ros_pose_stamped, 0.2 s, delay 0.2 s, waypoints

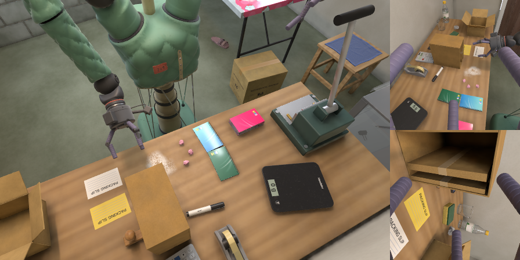R 551 -270 168, 91 0 -41, 35 50 79, 102. L 550 197 517, 26 -93 -25, -84 -35 42, 102. Camera 934 -231 819, -48 23 -85, 43 91 0
right_pose: {position: {x: 0.5511, y: -0.2696, z: 0.1683}, orientation: {x: 0.418, y: 0.727, z: 0.272, w: 0.472}}
right_gripper: {position: 0.1019}
left_pose: {position: {x: 0.5495, y: 0.1968, z: 0.5172}, orientation: {x: 0.719, y: -0.326, z: 0.396, w: 0.470}}
left_gripper: {position: 0.1020}

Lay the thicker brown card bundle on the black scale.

right_pose: {position: {x: 0.5921, y: -0.2699, z: 0.1431}, orientation: {x: 0.421, y: 0.726, z: 0.271, w: 0.470}}
right_gripper: {position: 0.0469}
left_pose: {position: {x: 0.5501, y: 0.1964, z: 0.5172}, orientation: {x: 0.719, y: -0.326, z: 0.396, w: 0.469}}
